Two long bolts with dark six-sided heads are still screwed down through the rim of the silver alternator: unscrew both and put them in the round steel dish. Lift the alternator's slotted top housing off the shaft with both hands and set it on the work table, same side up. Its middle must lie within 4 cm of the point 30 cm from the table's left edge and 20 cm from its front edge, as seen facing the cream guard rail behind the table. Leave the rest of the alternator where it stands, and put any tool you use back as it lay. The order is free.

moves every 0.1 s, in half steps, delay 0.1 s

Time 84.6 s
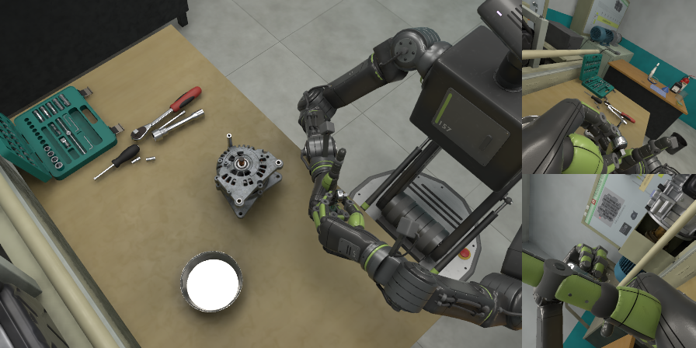C562 R543731344563483424422487439014t623505534i520531602m505537566r489535561l474531560e539787457 L533715349507545589600501492008t515465624i524442625m506443624r490457556l478458551e614741307

Rm501504498r501504498l500502497 Lt502486496i499506498m500504499
Rr502504498l500502496 Lt500499500i500501500m500501500
Rm501504499r502504498l500502496 Lt500501500i500498500m500498500
Rm500504499r501504498l500502496 Lt500503499i500496500m500495500
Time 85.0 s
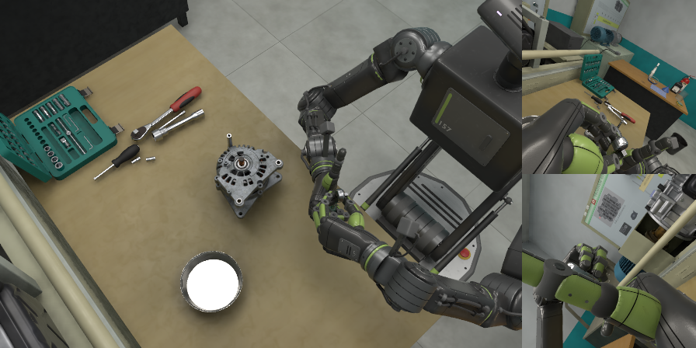C562 R543731344563483424422487439015t623505534i520532603m506539564r492536559l474534557e539787457 L533715349507545589600501492011t515468625i524441625m506442625r490457556l478458551e614741307

Rm500505500r500504499l500502496 Lt500508499i500490500m500489500r500501502l500501501
Rm499505500r498504500l500502496 Lt500511499i500488500m500489501r500503503l501502503
Rr497504500l500502496 Li500492500r500502506l501502506
Rm498505501r496505501l500503496 Lt500503500r500501504l500500504
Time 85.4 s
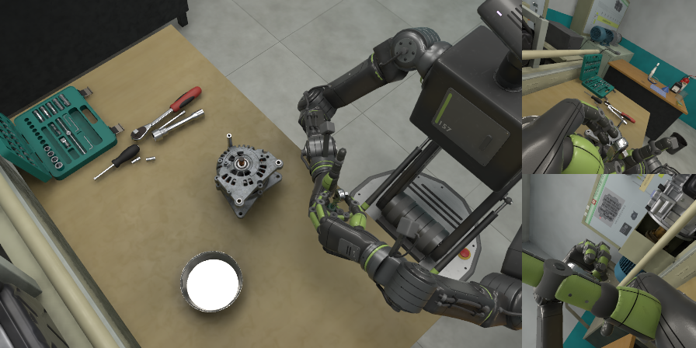C562 R543731345563483424422486439015t623505534i520532603m505540564r491537557l475536554e539787457 L533715349507545589600501492033t515478624i524430625m506431625r490460560l478460554e614741307

Rm499505500r496505502 Lr500500503l500500502
Rr498505502l500503498 Lr500500502l500500502
Rm501504498r500504500l501502499 Lt500499500r500500502
Rm501503497r503503498l501502500 L503498500r500500502
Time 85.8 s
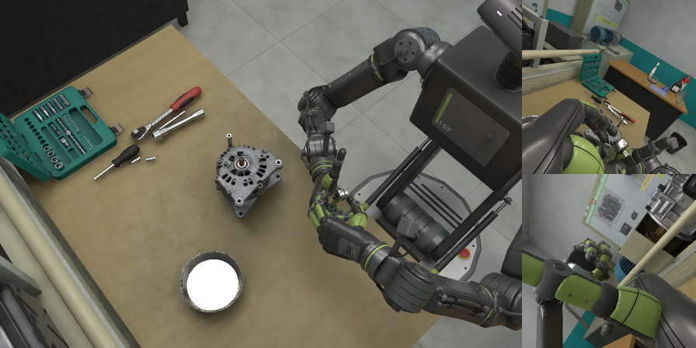C562 R543731345563483424422486439016t623505534i520532603m505540565r488539560l475537554e539787457 L533715349507545589600500492033t515477624i524430625m506430625r490460563l478460558e614741307

Rm502503496r503502496l501502501 L500492490i499500500r500500502l501500501
Rm502503496r503501495 L500484474r500500502
L500472459
L497456443l500501501
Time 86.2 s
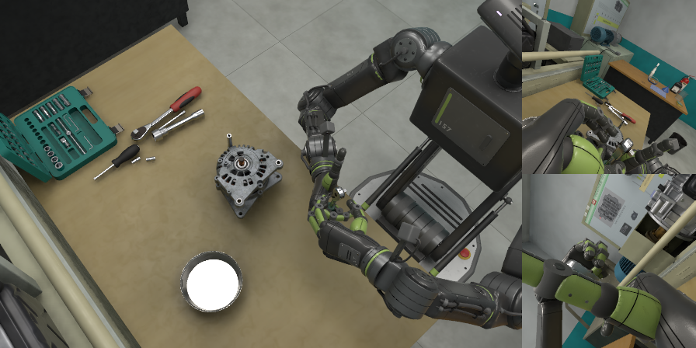C562 R543731345563483424422486439016t623505534i520532603m507540562r491538557l476537555e539787457 L533712344507545589600500492033t515477624i523429625m506430625r490460566l479460559e613737307

L498454449
L500474474
hold
L503498503
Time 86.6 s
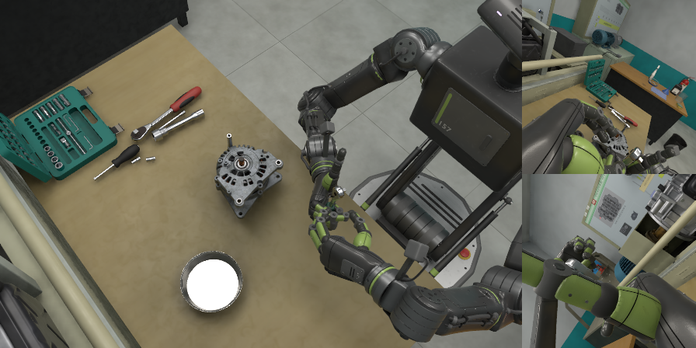C562 R543731345563483424422486439016t623505533i520531603m507540561r492538556l476537555e539787457 L532706337507545589600501491033t515477624i523429625m506430625r490460566l479461560e612731307

hold
L506502505500492500500e519508487
L514508511503474503500e548540470
L523514516506460505500
